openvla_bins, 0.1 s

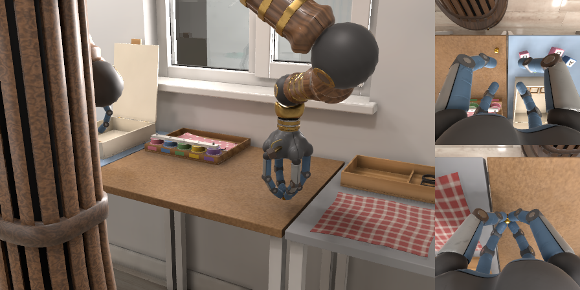R 187 128 1275, 0 95 31, -26 -30 92, 11, tips 0 -16 177, 16 0 177, 0 15 178, -15 0 177. L -431 -54 1528, 0 95 31, -96 8 -25, 70, tips 0 45 179, 45 0 178, 0 -45 179, -45 0 179. Base. Camera 560, 0 -95 -30

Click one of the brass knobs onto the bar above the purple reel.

123 113 133 128 128 128 0 128 129 127 128 128 127 128 127 127 129 128 127 128 128 128 128 128 128 91 128 128 128 128 128 128 128 128 128 128 128 128 128 128 128
